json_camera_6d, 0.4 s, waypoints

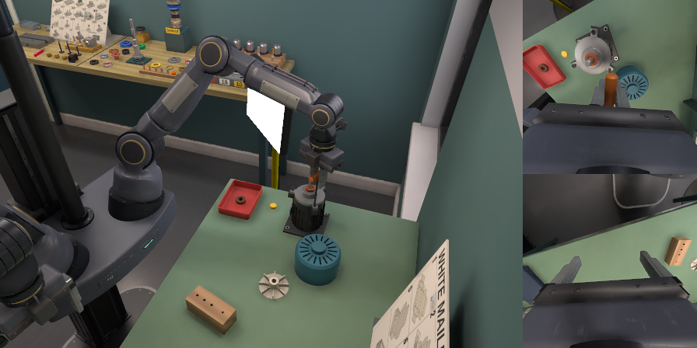R -380 281 717, 0 78 63, 52 -54 66, 110. L 155 21 1104, 0 78 63, 68 46 -56, 16. Camera 1751, 0 -78 -63
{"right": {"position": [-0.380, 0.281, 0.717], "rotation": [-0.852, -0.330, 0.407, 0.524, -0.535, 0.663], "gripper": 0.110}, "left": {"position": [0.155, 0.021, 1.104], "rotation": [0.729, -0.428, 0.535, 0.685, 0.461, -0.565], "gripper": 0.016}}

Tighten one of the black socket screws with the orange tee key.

{"right": {"position": [-0.380, 0.281, 0.717], "rotation": [-0.852, -0.330, 0.407, 0.524, -0.536, 0.663], "gripper": 0.110}, "left": {"position": [0.156, 0.020, 1.103], "rotation": [-0.143, -0.624, 0.768, 0.990, -0.089, 0.112], "gripper": 0.000}}
